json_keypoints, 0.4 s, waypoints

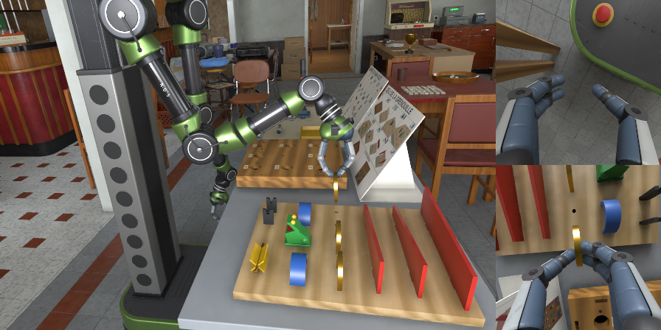R 594 -208 870, -2 -34 -94, -100 5 0, 4, tips 0 -11 145, 12 10 146, -12 10 147. L 126 280 381, 22 -11 -97, -93 -34 -17, 40, tips 0 29 146, 12 -28 147, -12 -28 147. Base. Camera 522 -1085 1284, -18 90 -40, 98 16 -7
{"right": {"points": [596.4, -166.8, 983.0, 606.6, -208.2, 870.2, 582.4, -207.0, 870.2], "thumb": [0.0, -10.8, 144.5], "index": [11.5, 10.5, 146.5], "middle": [-11.5, 10.5, 146.6]}, "left": {"points": [99.7, 293.7, 497.5, 98.0, 270.3, 376.1, 153.4, 290.3, 386.1], "thumb": [0.0, 29.0, 145.6], "index": [11.5, -27.8, 146.8], "middle": [-11.5, -27.8, 146.8]}, "base": [0.0, 0.0, 0.000]}

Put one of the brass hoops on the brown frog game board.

{"right": {"points": [586.5, -10.2, 1000.1, 593.1, -51.6, 887.2, 573.1, -50.8, 887.5], "thumb": [0.0, 6.1, 135.5], "index": [11.5, -4.2, 139.8], "middle": [-11.5, -4.1, 140.0]}, "left": {"points": [99.8, 293.9, 497.4, 98.0, 270.4, 375.9, 153.7, 290.6, 386.1], "thumb": [0.0, 28.9, 145.9], "index": [11.5, -28.2, 146.9], "middle": [-11.5, -28.2, 146.9]}}
